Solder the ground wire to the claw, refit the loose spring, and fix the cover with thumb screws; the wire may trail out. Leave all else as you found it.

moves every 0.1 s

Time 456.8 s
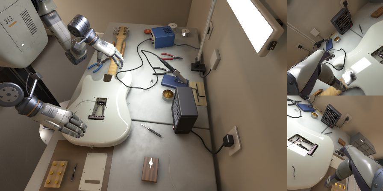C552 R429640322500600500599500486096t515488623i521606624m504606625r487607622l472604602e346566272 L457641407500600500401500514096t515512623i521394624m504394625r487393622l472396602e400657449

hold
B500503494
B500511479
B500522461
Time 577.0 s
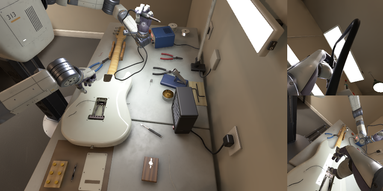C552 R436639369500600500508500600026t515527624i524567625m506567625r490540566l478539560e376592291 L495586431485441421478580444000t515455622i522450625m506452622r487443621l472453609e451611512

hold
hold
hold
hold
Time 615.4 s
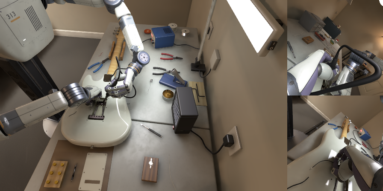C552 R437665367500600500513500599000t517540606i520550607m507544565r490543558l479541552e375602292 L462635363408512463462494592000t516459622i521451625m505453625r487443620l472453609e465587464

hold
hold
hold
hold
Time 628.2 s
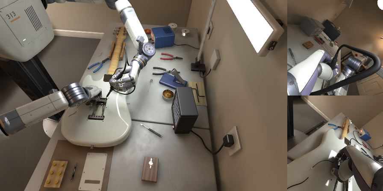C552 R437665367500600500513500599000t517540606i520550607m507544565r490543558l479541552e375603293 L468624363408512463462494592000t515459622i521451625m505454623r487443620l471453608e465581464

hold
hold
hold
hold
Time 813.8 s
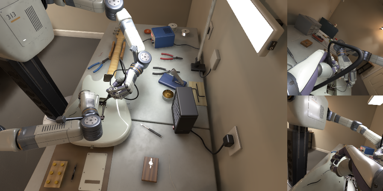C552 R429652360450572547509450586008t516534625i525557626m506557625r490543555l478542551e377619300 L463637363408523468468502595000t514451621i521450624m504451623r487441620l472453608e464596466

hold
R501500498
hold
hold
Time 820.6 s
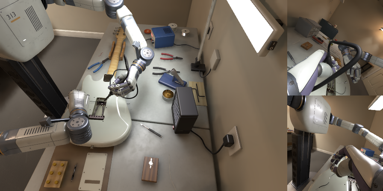C552 R422643354450572548509450586008t515534624i524557626m506557626r490543555l478542551e369614295 L466632363408523468468502595000t514451621i521450624m504451623r487441620l472453608e464593466

hold
hold
hold
hold
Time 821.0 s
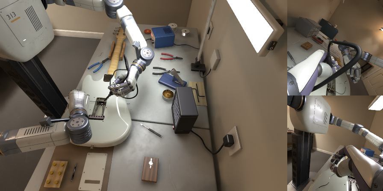C552 R422643354450572548509450586008t515534624i524557626m506557626r490543555l478542551e369614295 L466632363408523468468502595000t514451621i521450624m504451623r487441620l472453608e464593466

hold
hold
hold
hold
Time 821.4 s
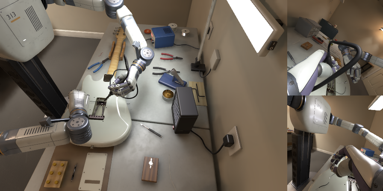C552 R422643354450572548509450586008t515534624i524557626m506557626r490543555l478542551e369614295 L466632363408523468468502595000t514451621i521450624m504451623r487441620l472453608e464593466

Ll501500499
hold
Ll501501500
Ll502501500
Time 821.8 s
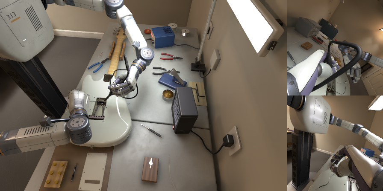C552 R422643354450572548509450586008t515534624i524557626m506557626r490543555l478542551e369614295 L466632363408523468468502595000t514451621i521450624m504451623r487441620l471453608e464593466

hold
Ll501500500
hold
hold
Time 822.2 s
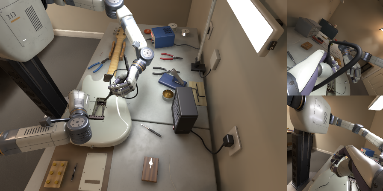C552 R422643354450572548509450586008t515534624i524557626m506557626r490543555l478542551e369614295 L466632363408523468468502595000t514451621i521450624m504451623r487441620l472453608e464593466

hold
hold
hold
hold
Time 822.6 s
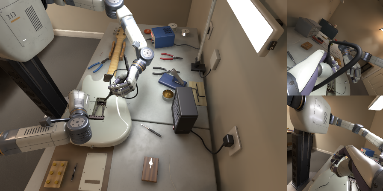C552 R422643354450572548509450586008t515534624i524557626m506557626r490543555l478542551e369614295 L466632363408523468468502595000t514451621i521450624m504451623r487441620l472453608e464593466

hold
hold
Rt502511497m500494497
hold
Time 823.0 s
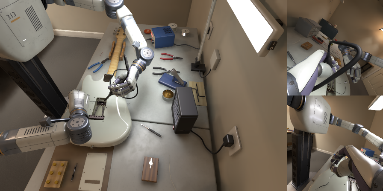C552 R422643354450572547509450586008t515534624i524557626m506557626r490543555l478542551e369614295 L466632363408523468468502595000t514451621i521450624m504451623r487441620l472453608e464593466

hold
hold
hold
hold
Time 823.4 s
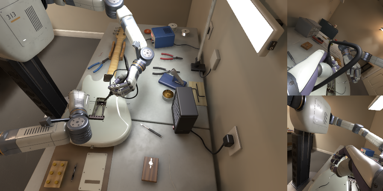C552 R422643354450572548509450586008t516533624i524557626m506557625r490543555l478542551e369614295 L466632363408523468468502595000t514451621i521450624m504451623r487441620l472453608e464593466

hold
hold
hold
hold
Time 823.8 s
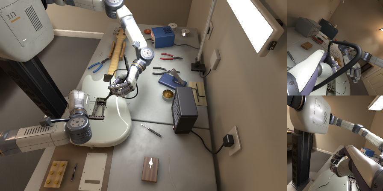C552 R422643354450572547509450586008t516533624i524557626m506557625r490543555l478542551e369614295 L466632363408523468468502595000t514451621i521450624m504451623r487441620l472453608e464593466

hold
hold
Ll502500500
hold
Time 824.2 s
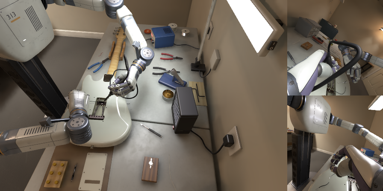C552 R422643354450572548509450586008t516533624i524557626m506557625r490543555l478542551e369614295 L466632363408523468468502595000t514451621i521450624m504451623r487441620l472453608e464593466

hold
hold
hold
hold
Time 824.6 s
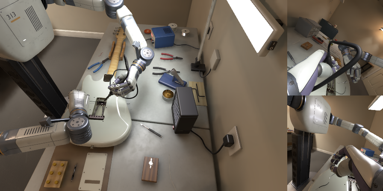C552 R422643354450572548509450586008t516533624i524557626m506557625r490543555l478542551e369614295 L466632363408523468468502595000t514451621i521450624m504451623r487441620l472453608e464593466

hold
hold
hold
hold
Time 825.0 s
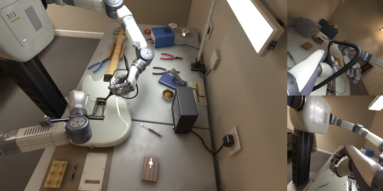C552 R422643354450572548509450586008t516533624i524557626m506557625r490543555l478542551e369614295 L466632363408523468468502595000t514451621i521450624m504451623r487441620l472453608e464593466

hold
hold
hold
Ll501500500
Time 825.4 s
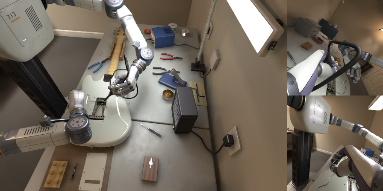C552 R422643354450572548509450586008t516533624i524557626m506557625r490543555l478542551e369614295 L466632363408523468468502595000t514451621i521450624m504451623r487441620l472453608e464593466

hold
hold
hold
hold
